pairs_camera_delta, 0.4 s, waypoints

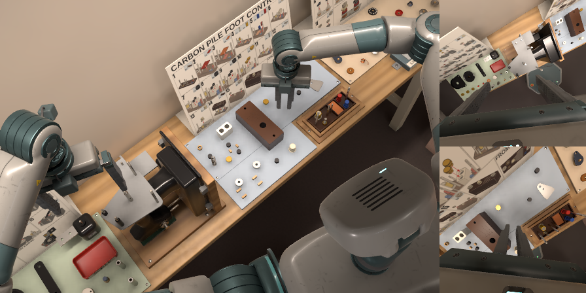R 188 -125 1362, 9 44 89, 99 6 -13, 19. L -263 99 938, 9 44 89, 94 -34 7, 128. Base. Camera 1260, -9 -44 -90

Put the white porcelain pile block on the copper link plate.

R: position x=-129 y=+40 z=-3 rotation rx=-2.4 ry=-14.6 rz=-29.2 | L: position x=+1 y=+0 z=+0 rotation rx=+0.1 ry=+0.0 rz=+0.0 | base forward=+0 left=+0 turn_left=+0.0
